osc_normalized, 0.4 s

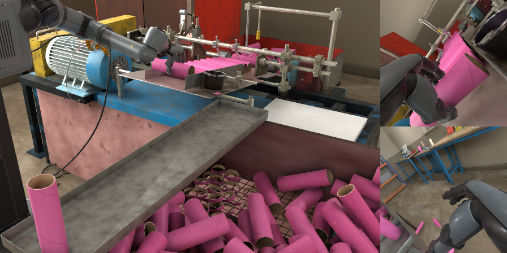R 369 -331 372, 76 47 -45, 49 -87 -8, 96, tips 17 -13 122, 29 106 123, 6 107 125, -18 107 121. L 237 667 329, -30 25 -92, 7 -96 -29, 46, tips 17 -13 123, 26 -75 125, 6 -76 124, -15 -75 121. Base. Camera 1272 -493 847, -57 69 -45, 77 63 -1

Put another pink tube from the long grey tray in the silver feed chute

[0.000, 0.000, 0.000, 0.000, 0.000, 0.000, -1.00, 0.000, 0.000, 0.000, 0.000, 0.000, 0.000, 0.000, 0.000, 0.000, 0.000, 0.000, 0.000, -0.002, -0.001, -0.187, -0.009, -0.009, -0.013, 0.33, -0.006, 0.093, 0.013, 0.006, -0.053, 0.013, 0.000, -0.028, 0.006, 0.000, -0.016, 0.003, 0.000, 0.000, 0.000]
